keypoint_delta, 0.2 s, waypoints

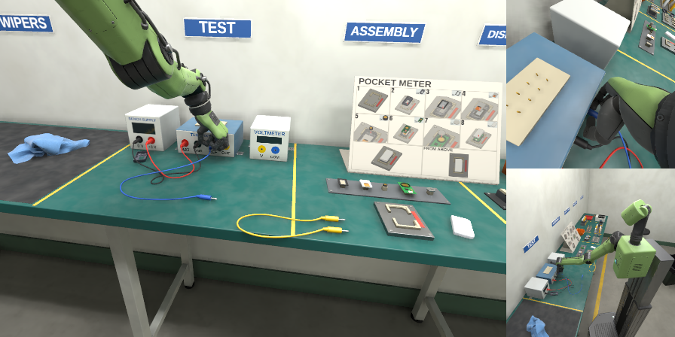R -132 335 829, -31 92 22, 93 34 -11, 7, tips 16 32 106, 18 61 108, 7 45 63, -11 43 56. Base. Camera 367, 1 44 90, 100 -3 0

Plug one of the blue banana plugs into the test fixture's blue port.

R505490488490496504507502502t501494501i499509499m500498507r501497507 B500500500
